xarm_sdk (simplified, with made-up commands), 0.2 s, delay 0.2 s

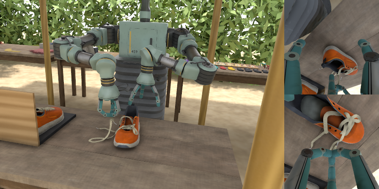R 508 -76 103, -3 9 -100, 100 0 -3, 0, tips 0 -6 133, 4 4 134, -7 4 134. L 339 48 127, 6 -6 -100, 26 96 -4, 142, tips 0 82 146, 71 -41 146, -71 -41 147. Base. Camera 1448 172 535, -94 -11 -32, -13 99 5
right.set_servo_cartesian([508.2, -75.8, 102.7, -178.2, -4.9, 89.9])
right.set_gripper_position(0)
right.move_thumb(0.0, -6.1, 133.5)
right.move_index(4.2, 3.5, 134.4)
right.move_middle(-6.7, 4.5, 133.9)
left.set_servo_cartesian([339.4, 48.5, 126.9, -177.7, 3.9, 165.0])
left.set_gripper_position(850)
left.move_thumb(0.0, 82.5, 146.3)
left.move_index(71.2, -41.2, 146.3)
left.move_middle(-71.2, -40.9, 146.8)
base.move(0.0, 0.0, 0.0)

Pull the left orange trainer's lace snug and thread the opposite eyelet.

right.set_servo_cartesian([501.7, -66.4, 107.8, -176.6, -4.9, 102.4])
right.move_thumb(0.0, 1.8, 127.6)
right.move_index(-6.2, -3.8, 125.0)
right.move_middle(3.7, -1.9, 125.5)
left.set_servo_cartesian([339.4, 48.5, 126.9, -177.7, 4.0, 165.0])
left.move_thumb(0.0, 82.8, 146.3)
left.move_index(71.0, -40.9, 146.2)
left.move_middle(-70.5, -40.3, 146.6)
